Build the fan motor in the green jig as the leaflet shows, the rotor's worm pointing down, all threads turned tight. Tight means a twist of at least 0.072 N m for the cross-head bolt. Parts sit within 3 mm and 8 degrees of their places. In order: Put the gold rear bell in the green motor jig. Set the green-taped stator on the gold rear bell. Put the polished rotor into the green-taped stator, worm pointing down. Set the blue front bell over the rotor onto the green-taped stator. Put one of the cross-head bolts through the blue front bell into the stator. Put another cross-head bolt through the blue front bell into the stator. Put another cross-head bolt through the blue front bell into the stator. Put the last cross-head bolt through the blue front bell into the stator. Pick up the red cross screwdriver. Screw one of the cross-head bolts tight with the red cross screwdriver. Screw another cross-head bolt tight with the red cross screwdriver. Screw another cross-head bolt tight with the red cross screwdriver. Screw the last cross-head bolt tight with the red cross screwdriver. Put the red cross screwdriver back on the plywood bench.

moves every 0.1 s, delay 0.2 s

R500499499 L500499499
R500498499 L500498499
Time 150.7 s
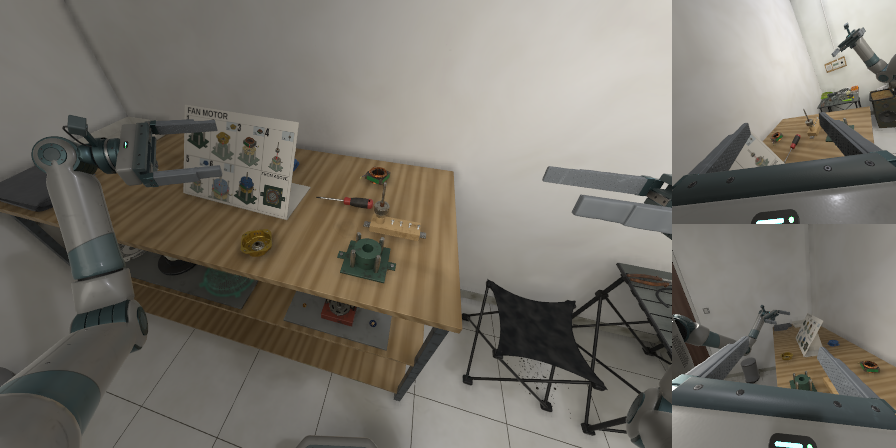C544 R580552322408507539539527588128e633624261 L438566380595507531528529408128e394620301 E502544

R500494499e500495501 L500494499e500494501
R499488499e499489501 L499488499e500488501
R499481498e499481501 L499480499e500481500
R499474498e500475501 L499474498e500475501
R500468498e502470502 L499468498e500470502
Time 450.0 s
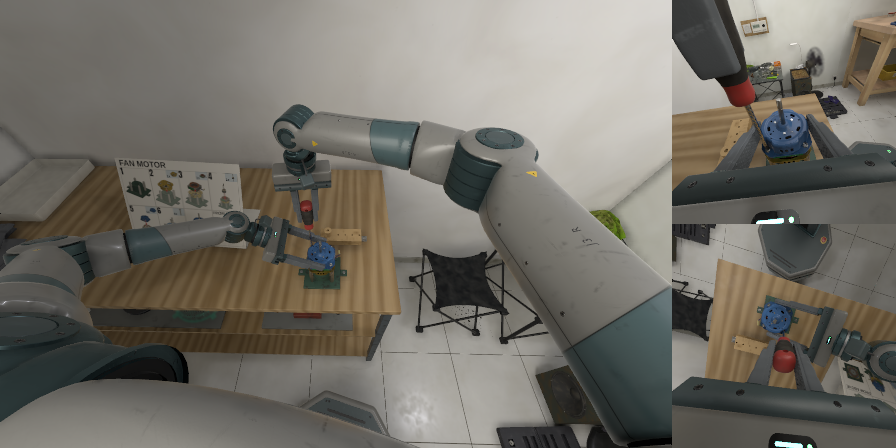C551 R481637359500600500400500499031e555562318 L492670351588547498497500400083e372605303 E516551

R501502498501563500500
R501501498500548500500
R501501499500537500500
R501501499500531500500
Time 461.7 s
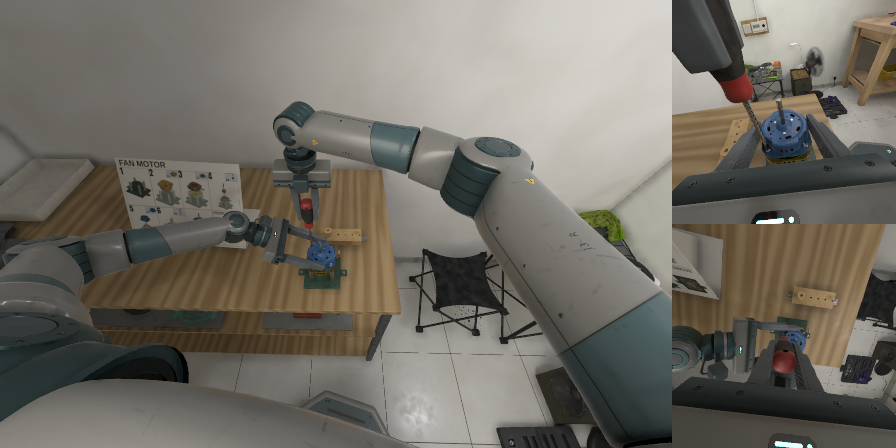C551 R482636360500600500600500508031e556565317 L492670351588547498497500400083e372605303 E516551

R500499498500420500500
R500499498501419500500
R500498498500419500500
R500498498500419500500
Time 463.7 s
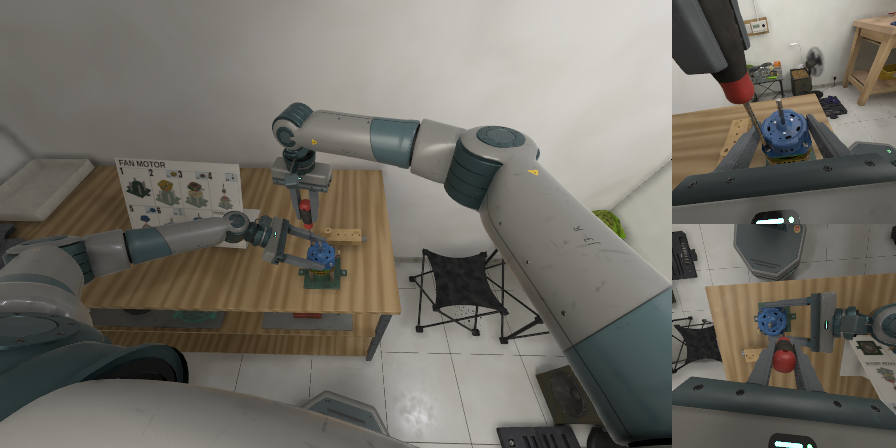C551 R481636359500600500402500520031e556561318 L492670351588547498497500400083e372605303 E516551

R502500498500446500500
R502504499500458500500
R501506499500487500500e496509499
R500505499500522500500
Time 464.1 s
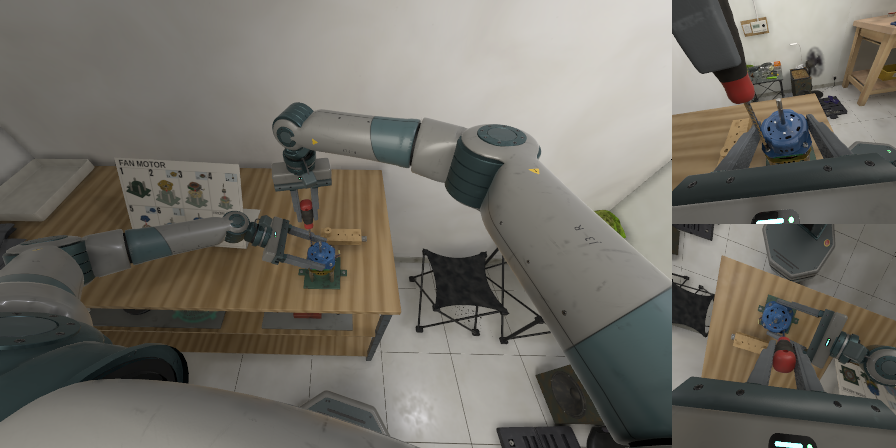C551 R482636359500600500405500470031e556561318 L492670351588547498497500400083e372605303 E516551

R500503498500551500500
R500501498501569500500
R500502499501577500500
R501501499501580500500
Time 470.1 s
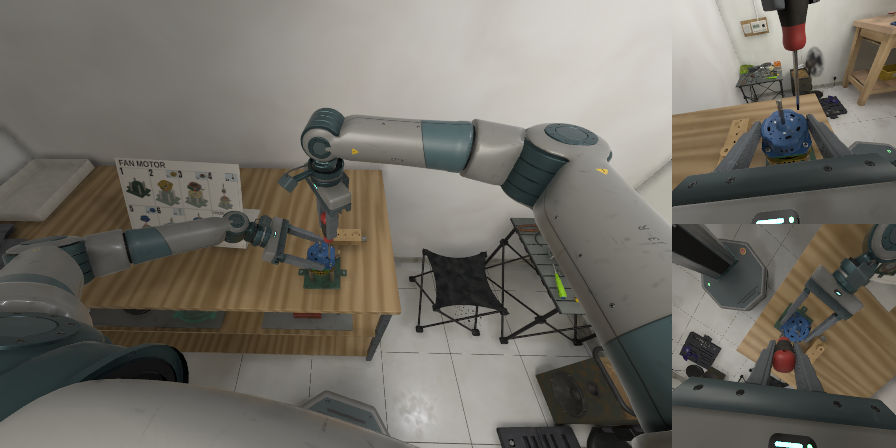C551 R496632344500600500437500578031e577560316 L492670351588547498497500400083e371605303 E516551

R501503498500443500500
hold
hold
hold
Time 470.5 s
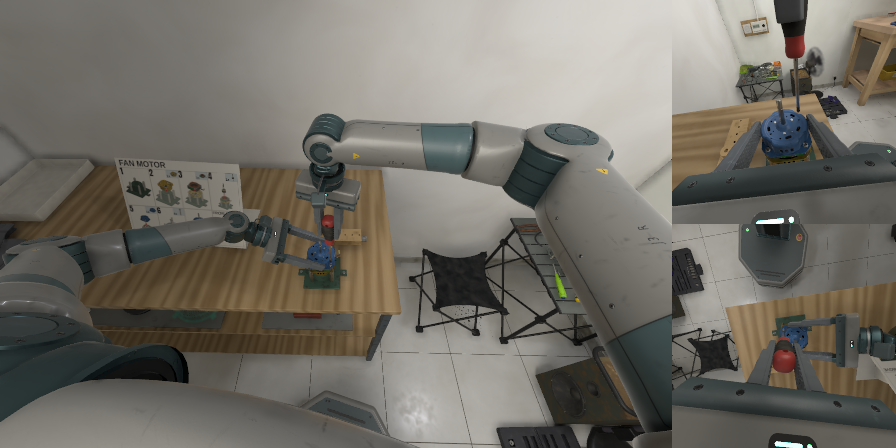C551 R496634343500600500403500526031e577559316 L492670351588547498497500400083e371605303 E516551

R501499498500498500500
hold
hold
hold
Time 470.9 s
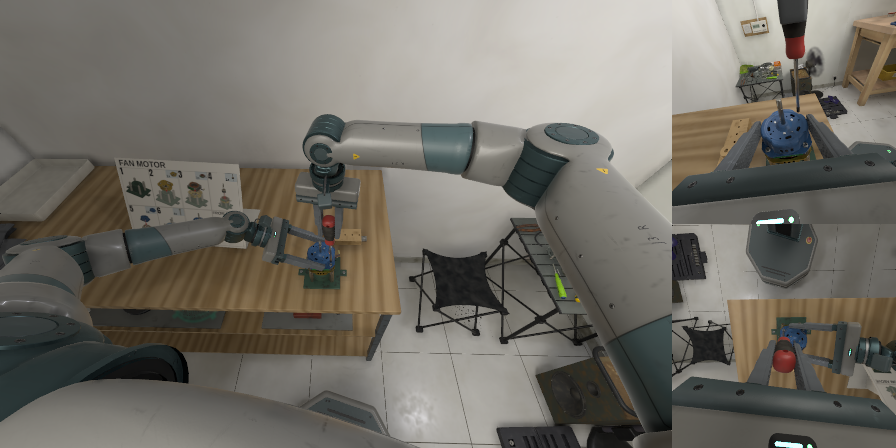C551 R496634343500600500402500518031e577559316 L492670351588547498497500400083e371605303 E516551

R501502498500501500500
R501504498500502500500
R501506498
R500506498500505500500
R500506499501523500500
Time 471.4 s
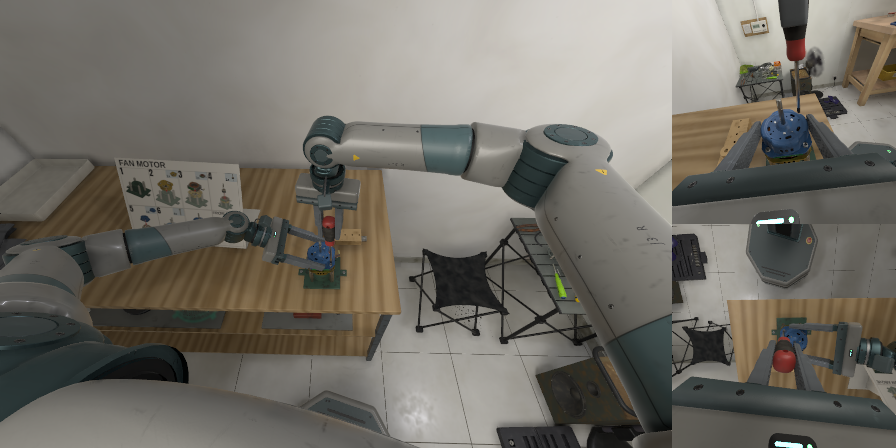C551 R497635343500600500402500519031e577560316 L492670351588547498497500400083e371605303 E516551

R500505499501544500500
R500503499501563500500e498513499
R501502499500574500500
R501503499500579500500
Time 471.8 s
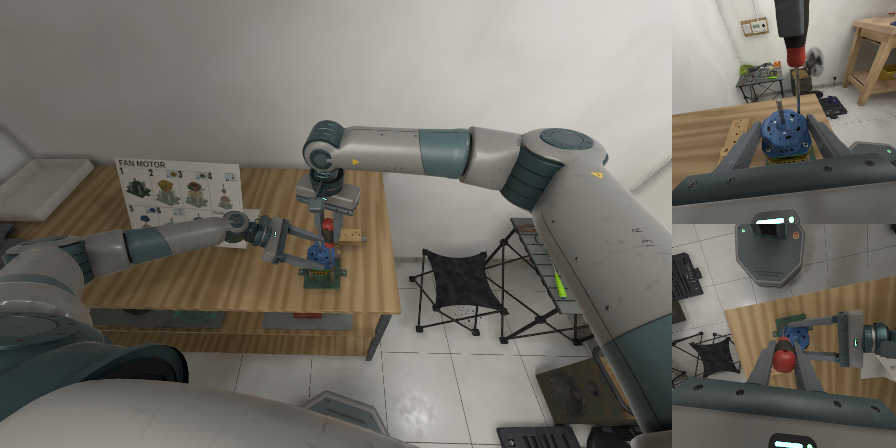C551 R496636343500600500414500551031e577562316 L492670351588547498497500400083e372605303 E516551

R502502500500581501500
R502501499500581500500
R502501499500582500500
R502502499500582500500
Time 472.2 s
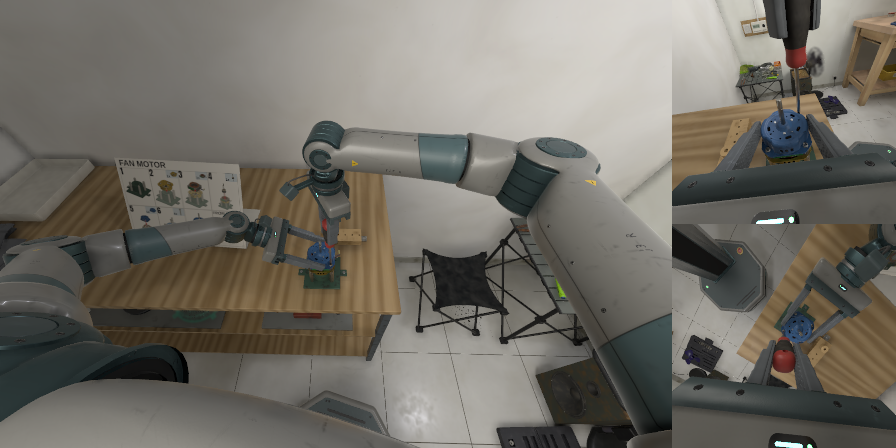C551 R496637344500600500478500598031e577565316 L492670351588547498497500400083e372605303 E516551

R502502499500582500500
R502501499500581500500
R502501498500581500500
R502501498500581500500
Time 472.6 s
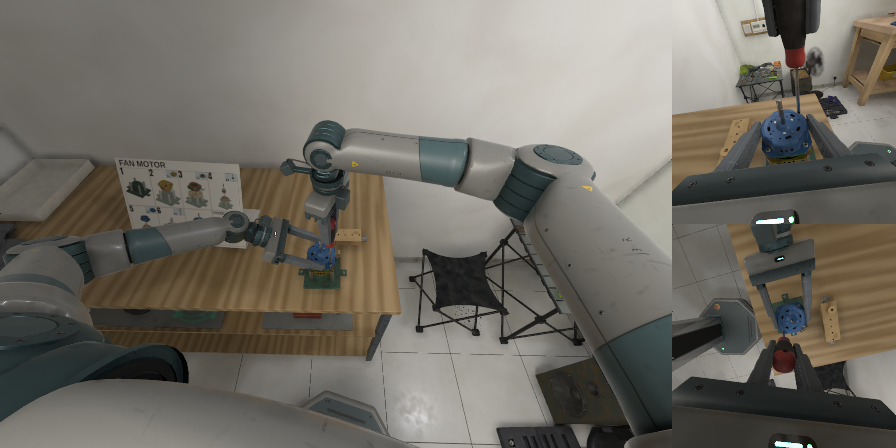C551 R496637344500600500559500581031e577568316 L492670351588547498497500400083e372605303 E516551

R502502498500582500500
R502501498500582500500
R502501498500582500500
R501501497500582500500
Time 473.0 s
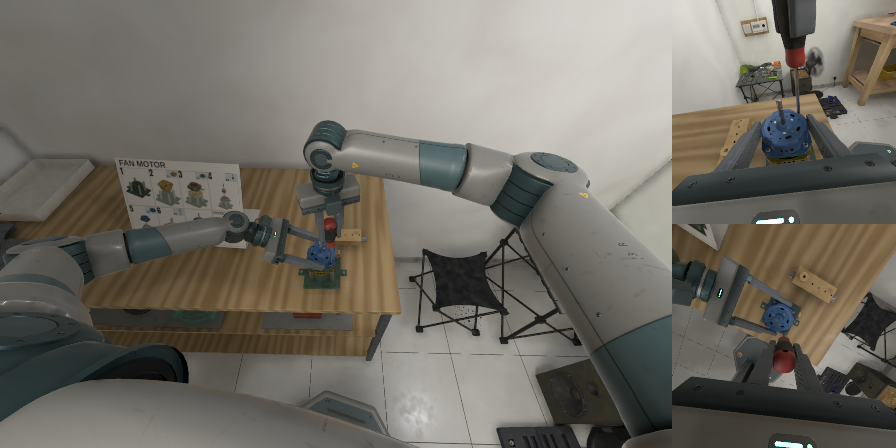C551 R497637344500600500598500520031e577570315 L492670351588547498497500400083e372605303 E516551

R501502497500581500500
R501502497500581500500
R501502497500578501500
R501502498500558501500
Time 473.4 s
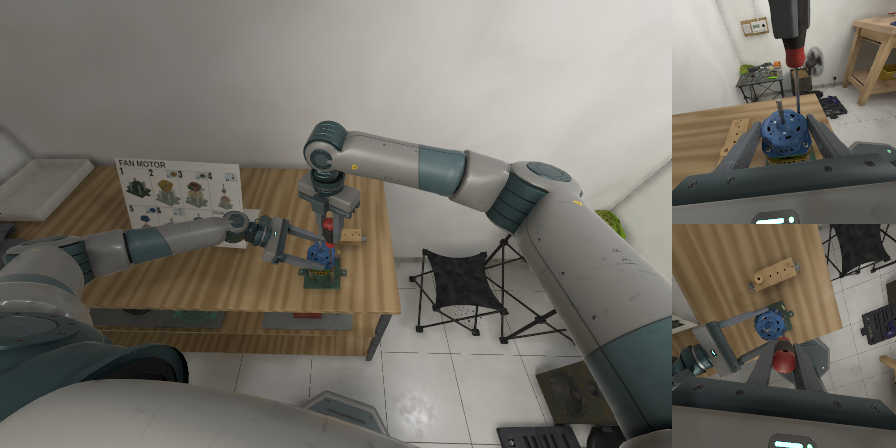C551 R497637344501600500573500432031e576575314 L492670351588547498497500400083e371605303 E516551

R501501498500535501500
hold
hold
hold
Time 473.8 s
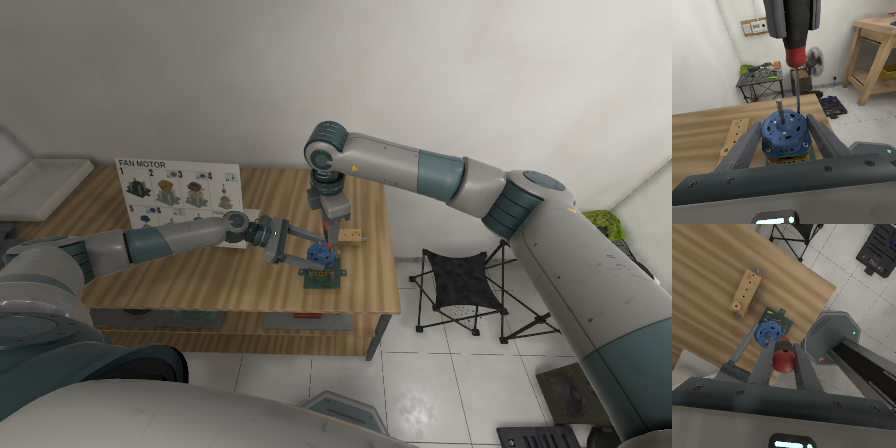C551 R497637344500600500532500405031e576578314 L492670352588547498497500400083e371605303 E516551

hold
R501498498500502500500
R500495498500499500500
R500494498500479500500e502471506
R500494499500455500500e504461507
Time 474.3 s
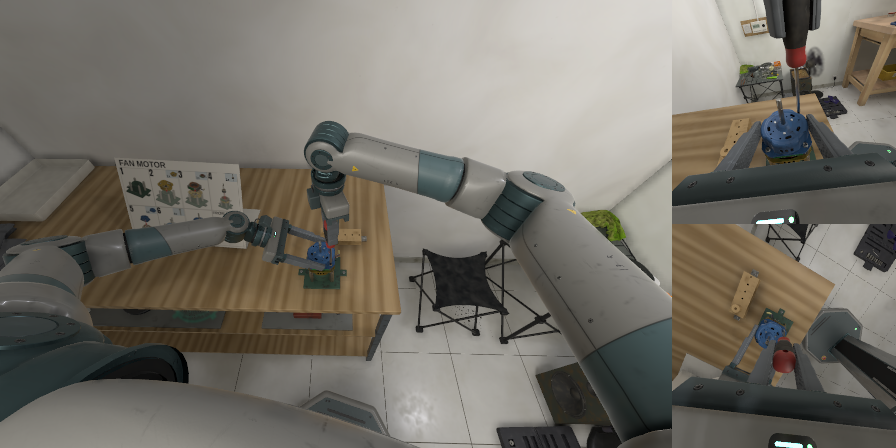C551 R497637344500600500530500405031e576578314 L492670351588547498497500400083e371605303 E516551

R501496499500435500500e502462507
R502497499499425500500
R501498500499421500500
R501498499499420500500
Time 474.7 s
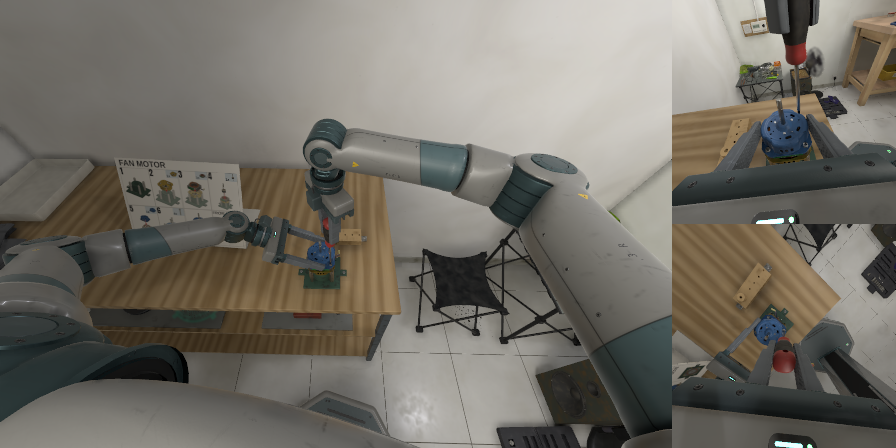C551 R497636343500600500559500420031e577569315 L492670351588547498497500400083e371605303 E516551

R500499500500419501500
R500499499500419501500
R500499499500419501500
R500499499500418501500
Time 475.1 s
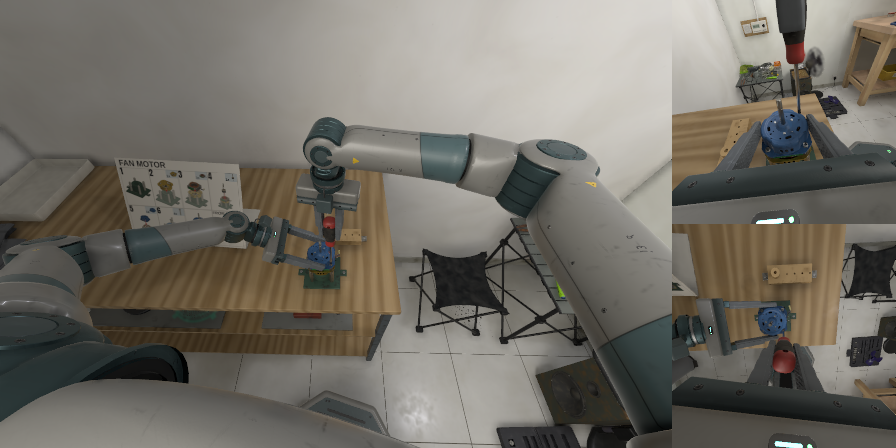C551 R497635344501600500599499489031e577565316 L492670351588547498497500400083e371605303 E516551

R500499498500418500500
R500498498500418500500
R500498498500419500500
R500498498500419500500
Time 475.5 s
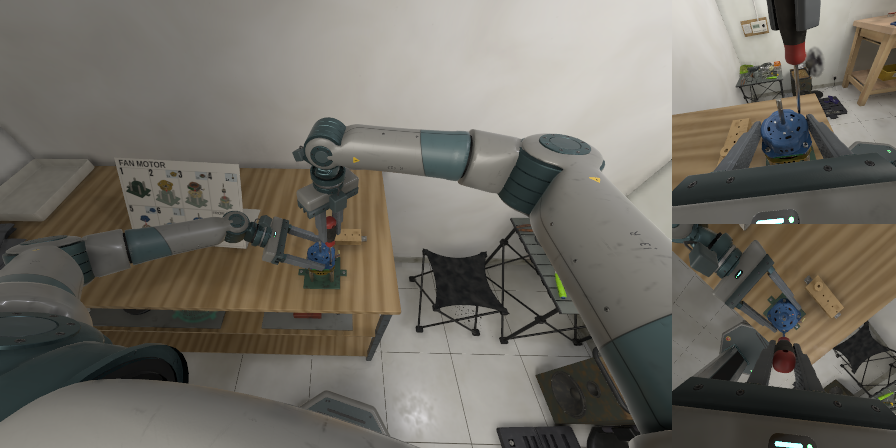C551 R497636344500600500567500575031e577562316 L492670351588547498497500400083e371605303 E516551

R500499498500419501500
R501499498500418500500
R501499498500423500500
R501499498500437500500
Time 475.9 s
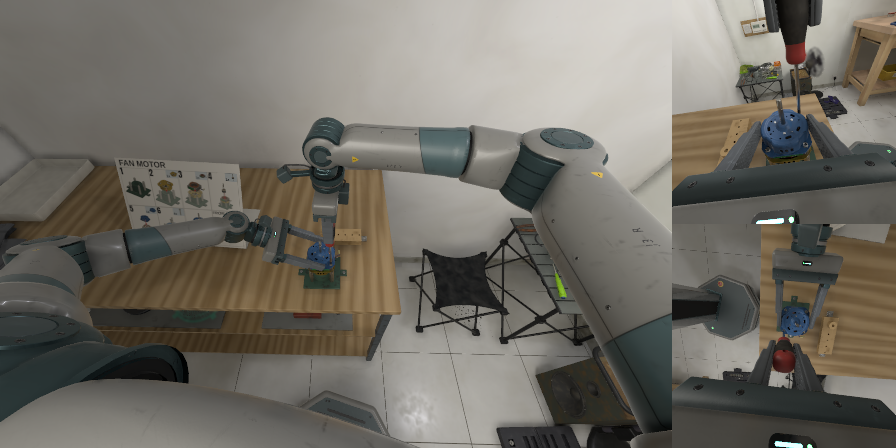C551 R496635344500600500499500600031e577561316 L492670351588547498497500400083e371605303 E516551

R501499498500452500500
R501499498500464500500
R501499498500470500500
R501499498500472500500
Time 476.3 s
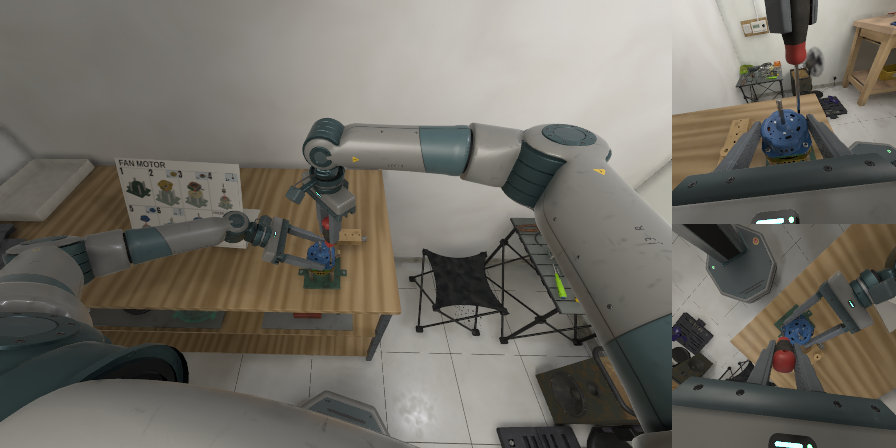C551 R496635343500600500434500575031e577560316 L492670351588547498497500400083e371605303 E516551

R501499498500473500500
R501498498500473500500
R501498498500473500500
R501498498500473500500
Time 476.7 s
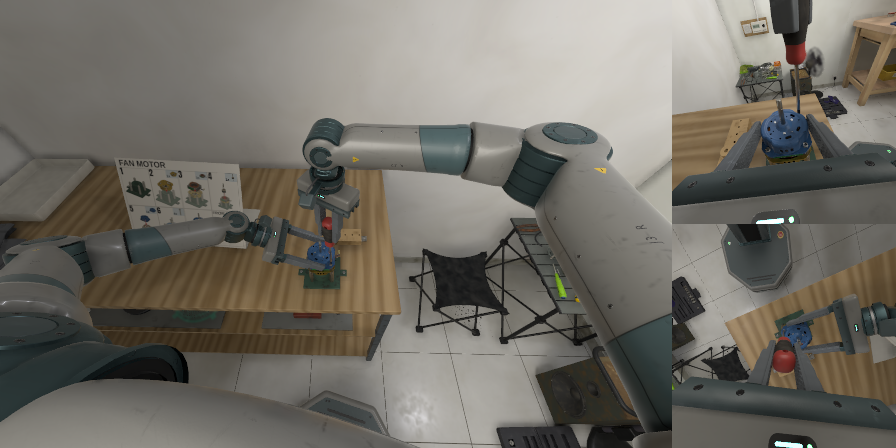C551 R496636343500600500414500551031e577559316 L492670351588547498497500400083e371605303 E516551

R501499498500473500500
R501499498500473500500
R501499498500473500500
R501499499500463500500
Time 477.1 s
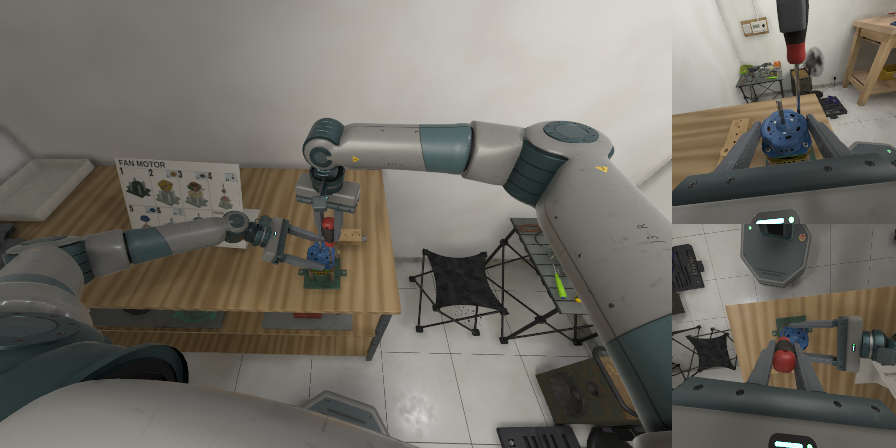C551 R496635343500600500403500525031e577559316 L492670351588547498497500400083e371605303 E516551

R501499499500448500500
R501501499500446500500
R501504498500460500500
R501506498500491500500
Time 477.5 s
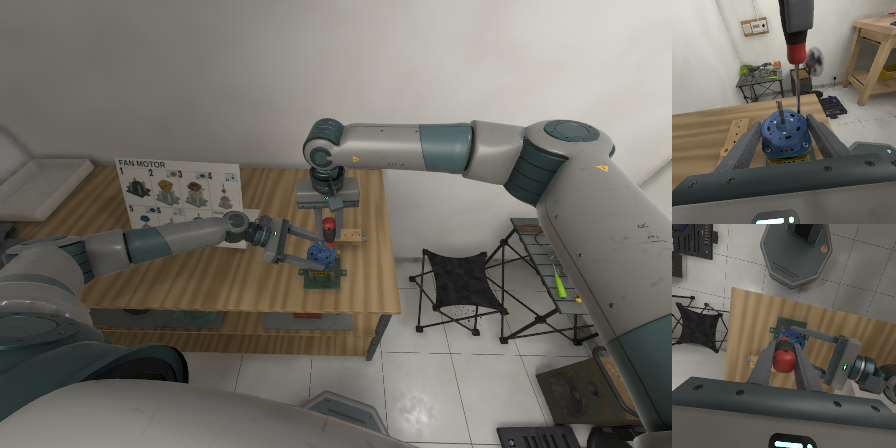C551 R496635343500600500402500481031e577558316 L492670351588547498497500400083e371605303 E516551

R501504498500527501500
R501502499500555500500
R500502499500571500500
R500502499500579500500
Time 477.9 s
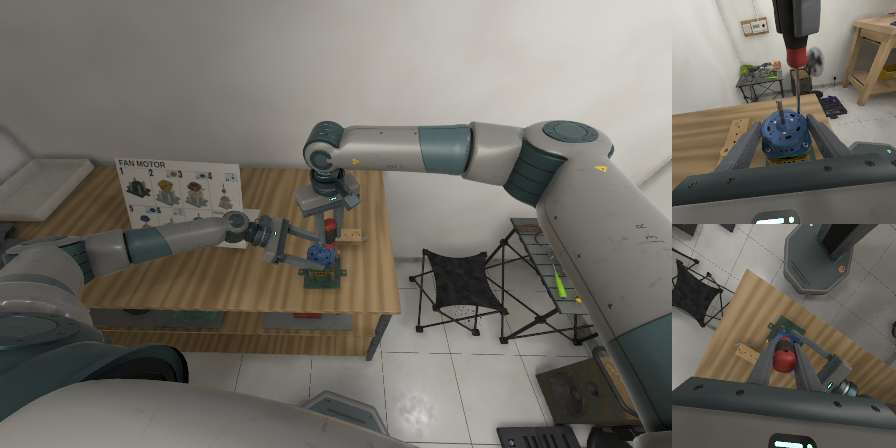C551 R496637343500600500406500465031e577559316 L492670351588547498497500400083e371605303 E516551

R500502499500581500500
R501502499501578500500
R501502499500564500500
R501502499500549500500
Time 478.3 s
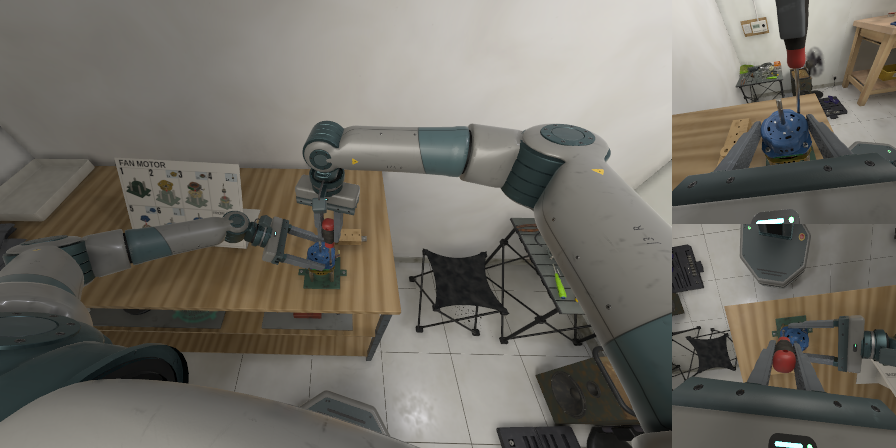C551 R496637344500600500412500548031e576560316 L492670351588547498497500400083e372605303 E516551

R502502499500537500500
R502502499500531500500
R502502498500529500500
R501502498500529500500
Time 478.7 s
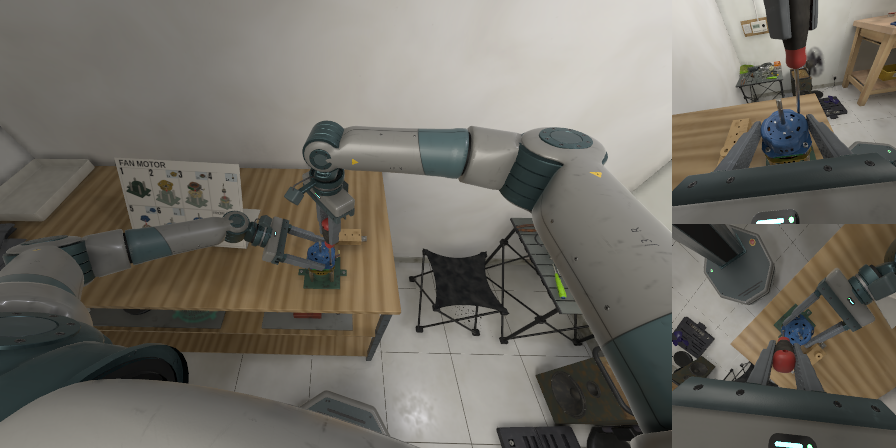C551 R496637344500600500448500585031e577561316 L492670351588547498497500400083e372605303 E516551

R501502498500528500500
R501502498500528500500
R501502499500528500500
R501502499500528500500
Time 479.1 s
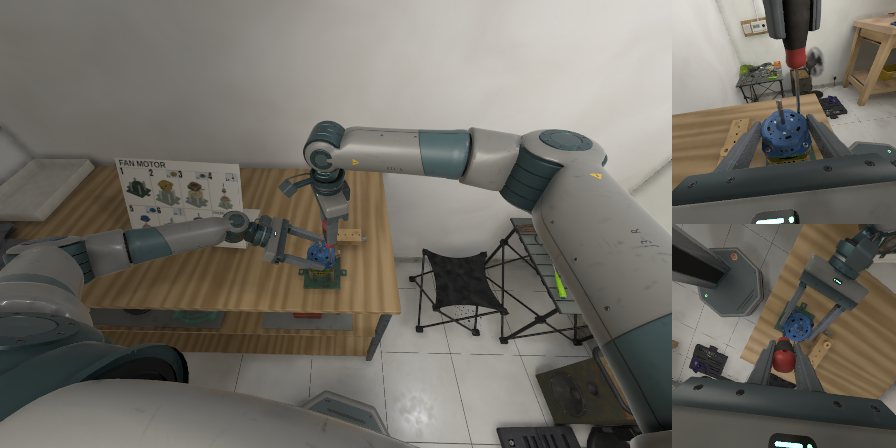C551 R496637344500600500475500597031e577562316 L492670351588547498497500400083e372605303 E516551

R501502499500528500500
R501502498500528500500
R502502498500538500500
R502502498500553500500
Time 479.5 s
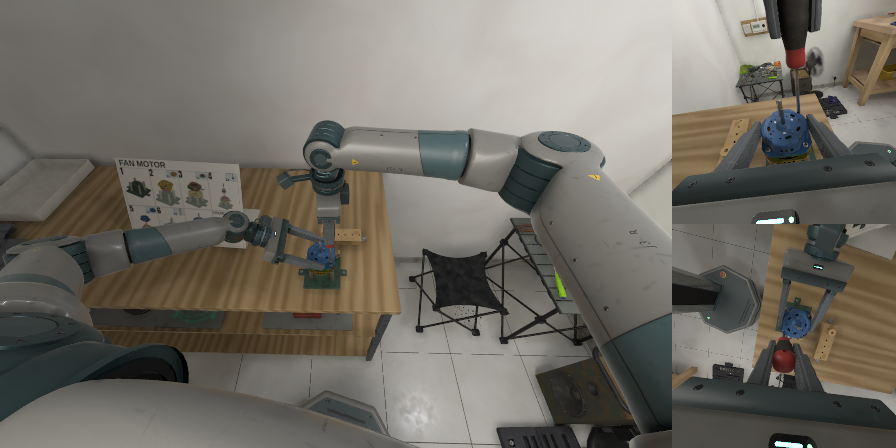C551 R496637344500600500499500600031e577562316 L492670352588547498497500400083e371605303 E516551

R502502498500568500500
R502502498500577500500
R502502498500581500500
R502502498500582500500
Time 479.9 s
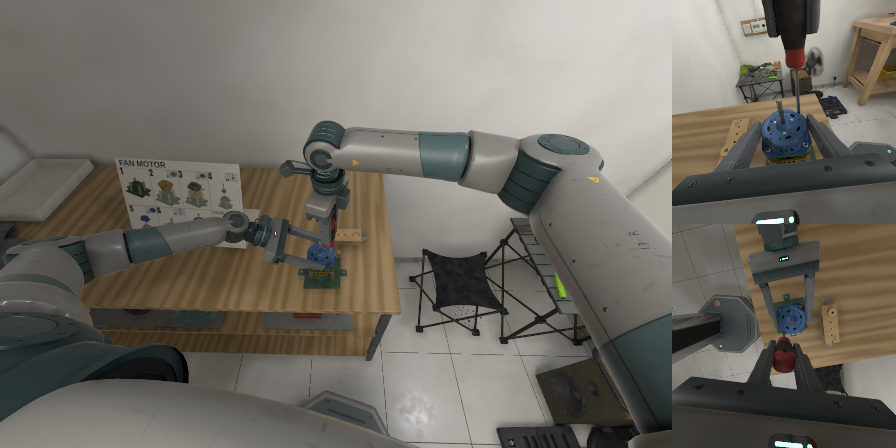C551 R496637344500600500553500585031e577564316 L492670351588547498497500400083e372605303 E516551

R502502498500582500500
R502502498500583500500
R502502498500583500500
R502502498500583501500
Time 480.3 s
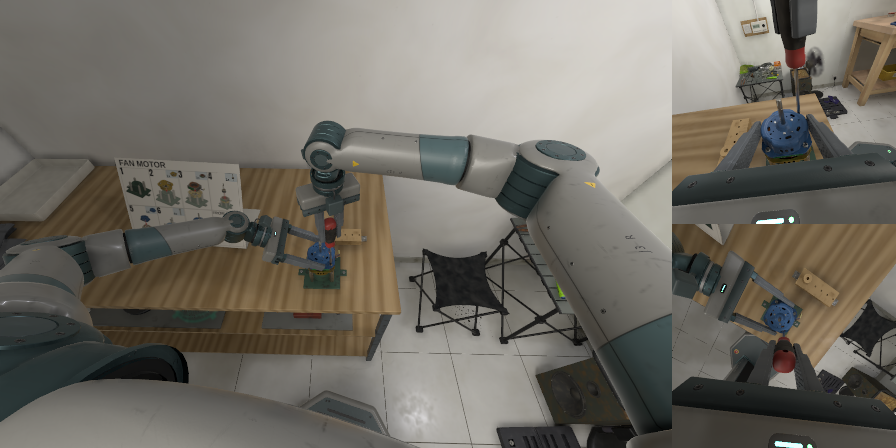C551 R497637344500600500598500517031e577566316 L492670351588547498497500400083e371605303 E516551

R501502497500583501500
R501502497500583501500
R501502497500579500500
R501502498499559500500
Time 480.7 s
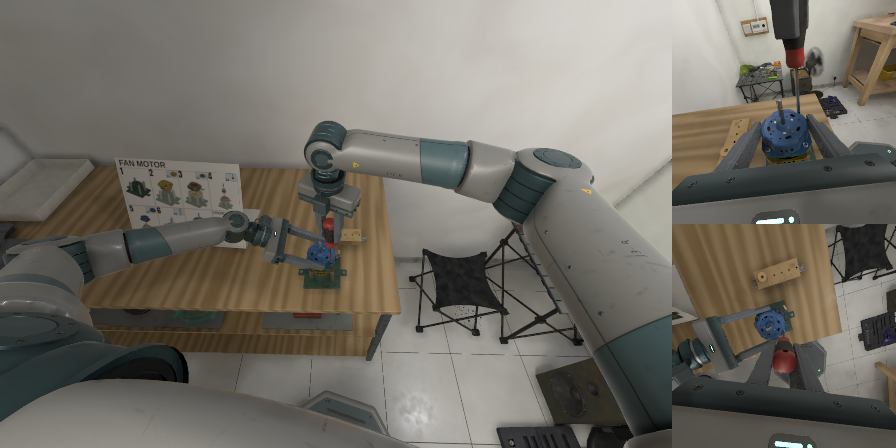C551 R497637344500600500584500446031e577569315 L492670351588547498497500400083e372605303 E516551

R500502498499536500500
hold
R501502498500507500500
hold
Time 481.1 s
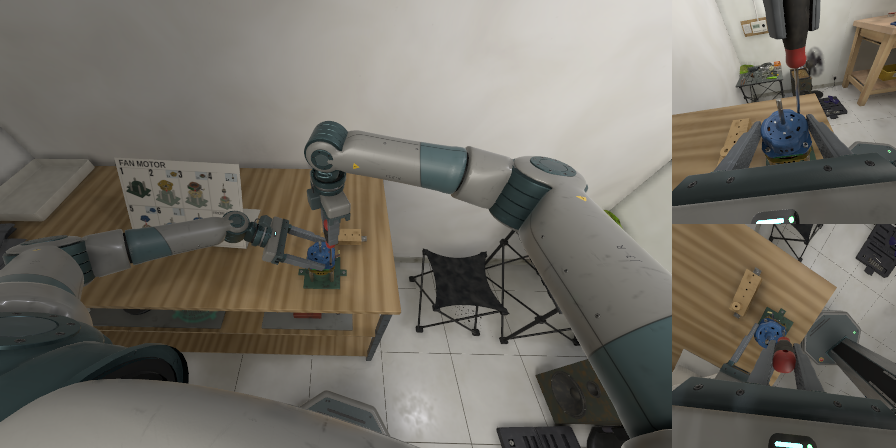C551 R497637344500600500532500405031e577572315 L492670351588547498497500400083e371605303 E516551

R501502498
hold
R501501498
R501498498500502500500
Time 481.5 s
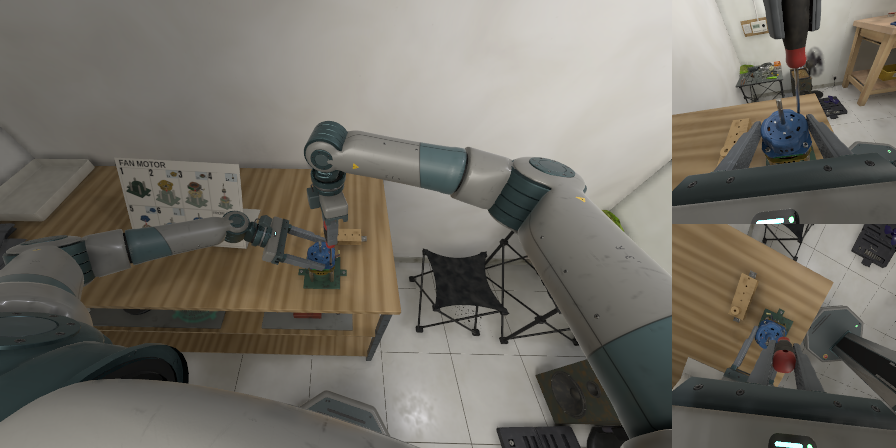C551 R497637344500600500526500403031e577572315 L492670351588547498497500400083e372605303 E516551

R501495498500500500500
R501494498500480500500
R501494499500456500500
R500496499500435500500
R500498499500425500500
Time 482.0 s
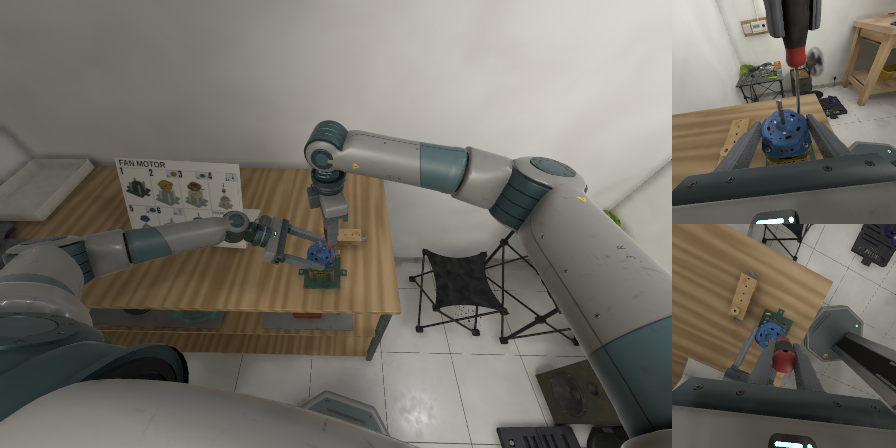C551 R497636343500600500533500406031e577571315 L492670351588547498497500400083e371605303 E516551

R500498499500421501500
R500499499500419501500
R501499499500419500500
R500499499500418500500
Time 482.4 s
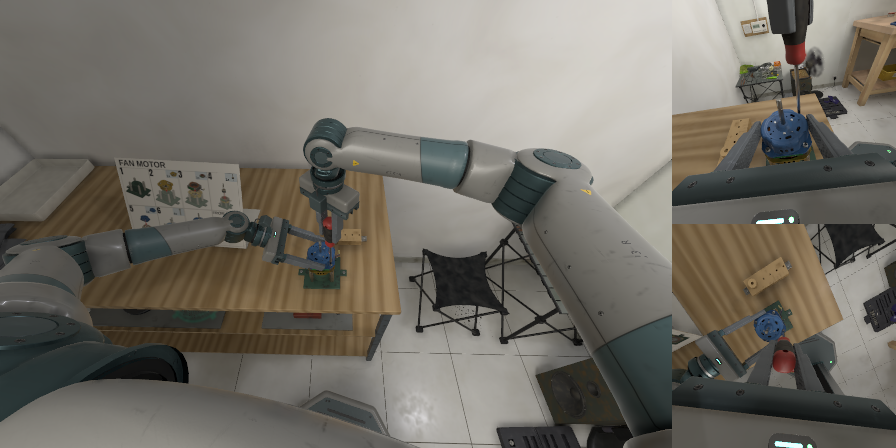C551 R497636344500600500589500454031e577568315 L492670351588547497497500400083e371605303 E516551

R500498499500418500500
R500498499500418500500
R500498499500419500500
R500499498500419500500
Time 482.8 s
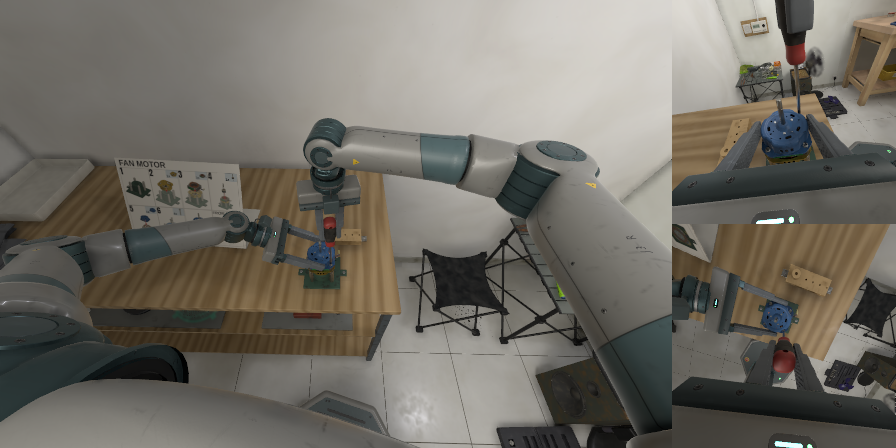C551 R497636344500600500593500537031e577565316 L492670351588547498497500400083e371605303 E516551

R500499498500419500500
R500499498500418500500
R500499498500418500500
R501499498500418500500
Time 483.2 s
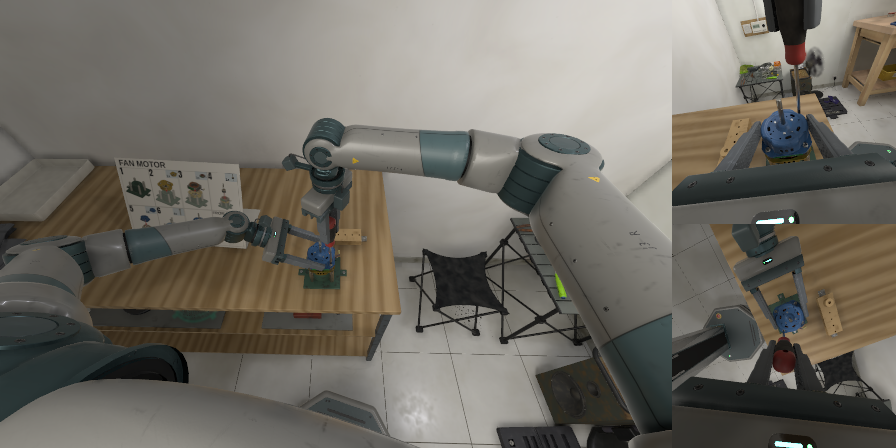C551 R496636344500600500534500594031e577562316 L492670351588547498497500400083e371605303 E516551

R501499498500423500500
R501499498500437500500
R501498498500453500500
R501498498500464500500
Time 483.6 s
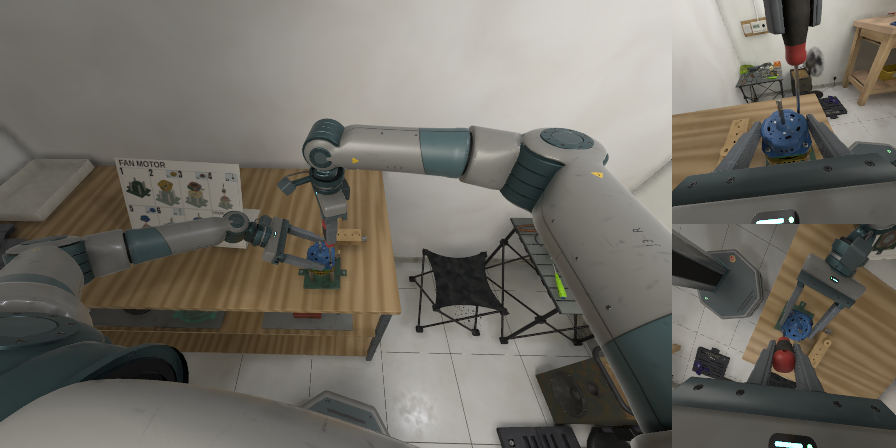C551 R496636344500600500462500593031e577561316 L492670351588547498497500400083e371605303 E516551

R501498498500470500500
R501499498500472500500
R501499498500473500500
R501499498500473500500
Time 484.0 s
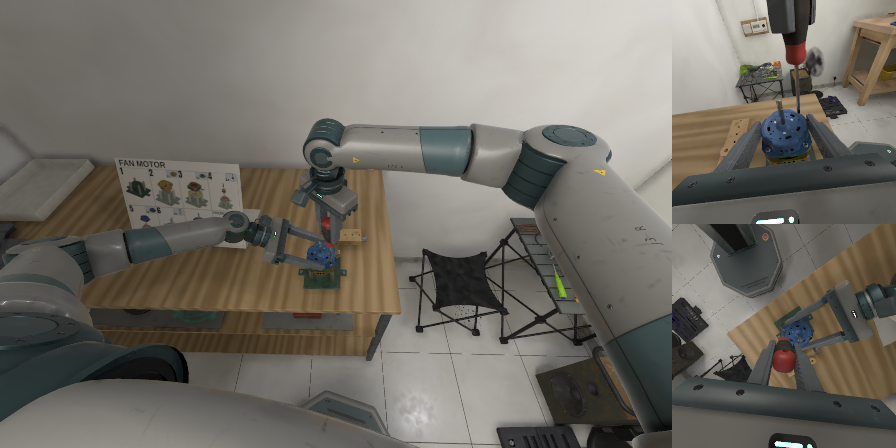C551 R496635343500600500423500563031e577560316 L492670351588547498497500400083e371605303 E516551

R501499498500473500500
R501499498500473500500
R501499498500473500500
R501499498500473500500
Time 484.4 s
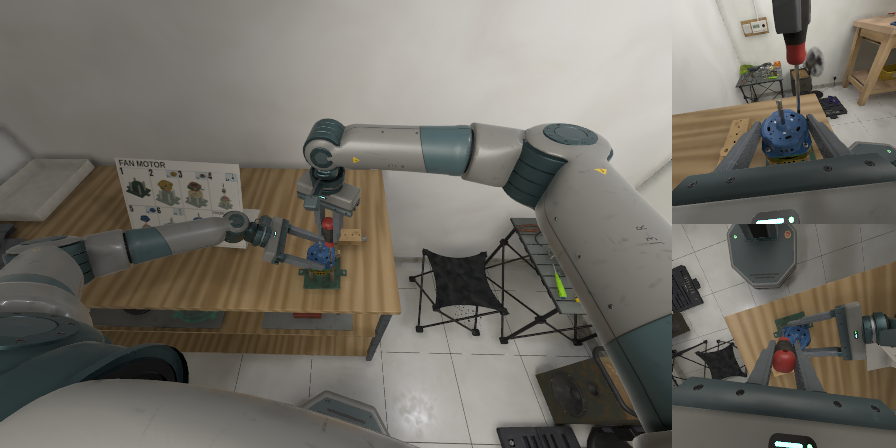C551 R496636343500600500409500542031e577559316 L492670351588547498497500400083e371605303 E516551

R501499499500473500500
R501499499500463500500
R501499499500448500500
R501501498500446500500
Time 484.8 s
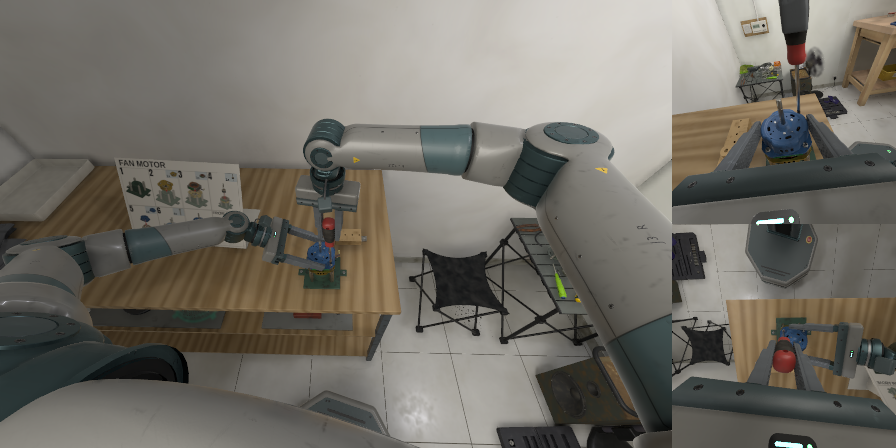C551 R496636343500600500401500511031e577559316 L492670351588547498497500400083e371605303 E516551

R501504498500460500500
R501506498500491500500
R501504498500526500500
R500502499500554500500
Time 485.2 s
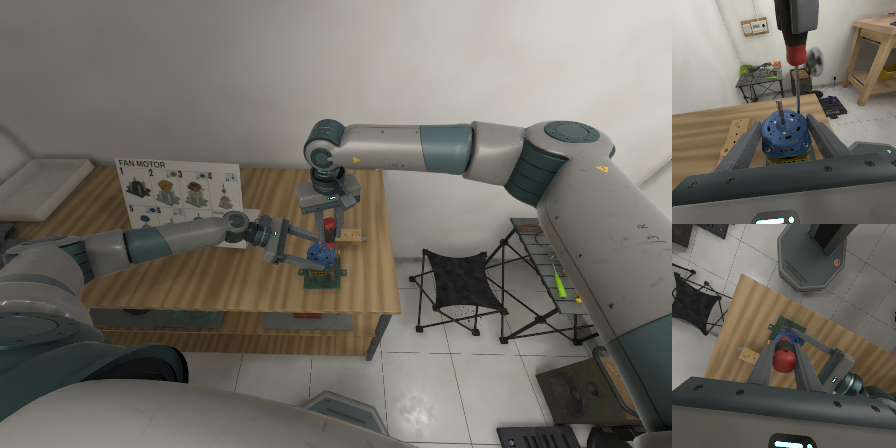C551 R497636343500600500407500463031e577559316 L492670351588547498497500400083e371605303 E516551

R500502499500570500500
R500502499500578500500
R501502499500581500500
R501502499500577500500
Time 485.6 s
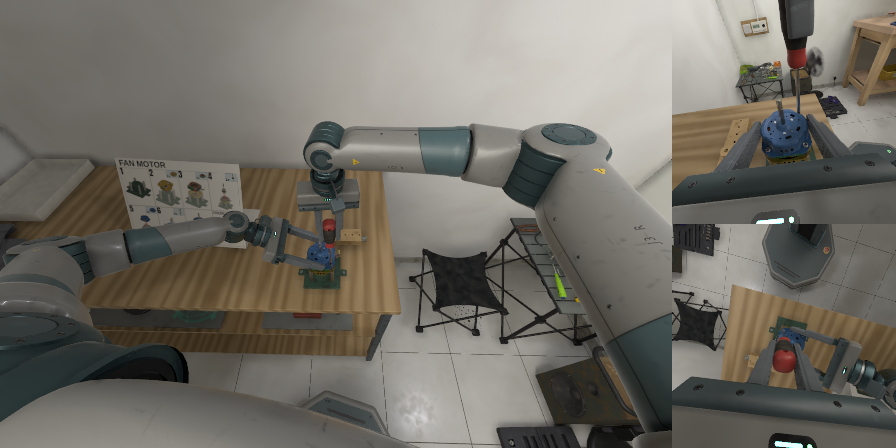C551 R496637343500600500401500512031e576560317 L492670351588547498497500400083e371605303 E516551

R501502499500563500500
R501502499500548500500
R501502499500537500500
R501502499500532500500
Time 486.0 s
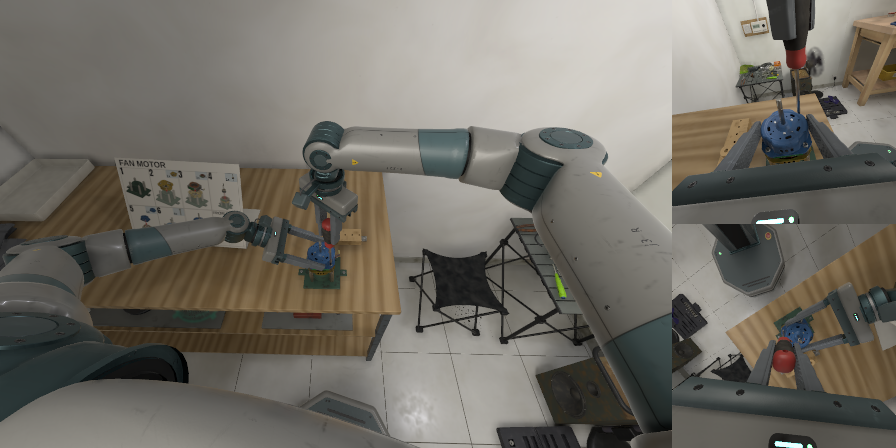C551 R496637344500600500435500576031e577561316 L492670351588547498497500400083e372605303 E516551

R502502499500530500500
R502502498500529500500
R502502498500528500500
R502502498500528500500
